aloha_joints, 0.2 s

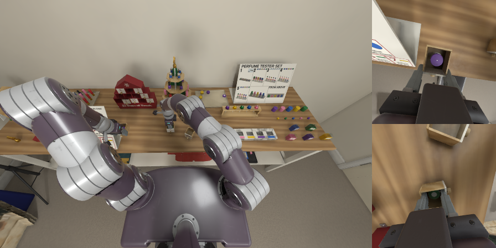R joints -35 59 19 57 0 45 124, 482 109 42, 0 0 -100, -100 -1 0, 34. L joints 38 7 36 110 31 18 -68, 359 380 156, 25 0 -97, 0 -100 0, 52. Torso joints 728. Base. Head 0 57. Camera 13 2 790, 54 0 -84, 0 -100 0
[0.668, 0.127, 0.630, 1.918, 0.549, 0.307, -1.178, 0.55, -0.613, 1.028, 0.328, 0.997, 0.002, 0.792, 2.169, 0.36, 0.728, 0.000, 0.000, 0.000, -0.001, 0.994]

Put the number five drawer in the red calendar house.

[0.668, 0.128, 0.630, 1.918, 0.549, 0.307, -1.179, 0.44, -0.615, 1.032, 0.333, 0.997, -0.005, 0.776, 2.175, 0.42, 0.728, 0.000, 0.000, 0.000, -0.001, 0.994]
